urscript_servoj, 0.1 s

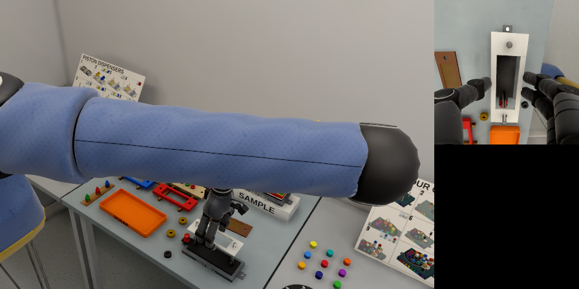R joints 95 64 -123 125 -66 -13 -32, 523 -397 114, -3 0 -100, -100 1 3, 51, tips 0 -37 176, 15 37 178, -15 37 178. Torso joints 899. Base. Camera -131 -750 948, 72 41 -56, 54 -84 7
servoj([1.6542, 1.1235, -2.1415, 2.1777, -1.1548, -0.2215, -0.5655])
rq_move(169)
set_thumb([0.000, -0.037, 0.176])
set_index([0.015, 0.037, 0.178])
set_middle([-0.015, 0.037, 0.178])
set_torso([0.899])
set_base([0.000, 0.000, 0.0000])

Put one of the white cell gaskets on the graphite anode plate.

servoj([1.6460, 1.1224, -2.1423, 2.1712, -1.1473, -0.2259, -0.5717])
rq_move(194)
set_thumb([0.000, -0.027, 0.174])
set_index([0.015, 0.029, 0.177])
set_middle([-0.015, 0.029, 0.177])
